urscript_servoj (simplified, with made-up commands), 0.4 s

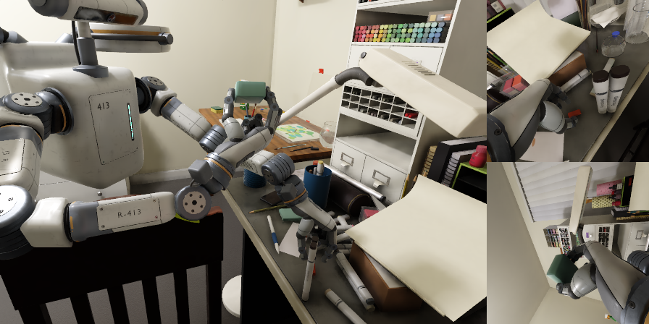R joints 64 41 -71 89 40 44 166, 489 -31 1157, -32 56 76, 86 50 0, 46, tips 15 15 124, 24 76 125, 6 77 126, -10 42 56, -22 42 51. L joints 61 1 -46 47 19 -64 59, 646 26 795, 6 -24 -97, -94 -33 3, 17, tips 15 -24 125, 15 -69 125, 6 -44 74, -10 -40 66, -22 -39 60. Torso joints 491. Camera 692 -516 1247, -37 84 -39, 91 41 3
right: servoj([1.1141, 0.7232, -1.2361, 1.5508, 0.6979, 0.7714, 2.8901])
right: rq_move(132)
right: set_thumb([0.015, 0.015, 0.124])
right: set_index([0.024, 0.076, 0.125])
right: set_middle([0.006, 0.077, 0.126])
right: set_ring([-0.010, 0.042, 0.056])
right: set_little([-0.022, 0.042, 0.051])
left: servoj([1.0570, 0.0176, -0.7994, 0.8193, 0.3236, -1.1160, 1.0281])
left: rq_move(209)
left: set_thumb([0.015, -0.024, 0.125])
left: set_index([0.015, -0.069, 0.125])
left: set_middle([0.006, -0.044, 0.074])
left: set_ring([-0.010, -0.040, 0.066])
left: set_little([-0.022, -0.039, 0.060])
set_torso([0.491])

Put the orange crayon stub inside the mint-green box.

right: rq_move(172)
right: set_thumb([0.017, 0.044, 0.117])
right: set_index([0.023, 0.061, 0.122])
right: set_middle([0.005, 0.061, 0.121])
right: set_ring([-0.011, 0.043, 0.056])
right: set_little([-0.021, 0.041, 0.051])
left: servoj([1.0516, 0.0025, -0.8039, 0.7839, 0.3103, -1.0820, 1.0364])
left: set_thumb([0.015, -0.024, 0.124])
left: set_ring([-0.010, -0.041, 0.066])
left: set_little([-0.021, -0.039, 0.060])
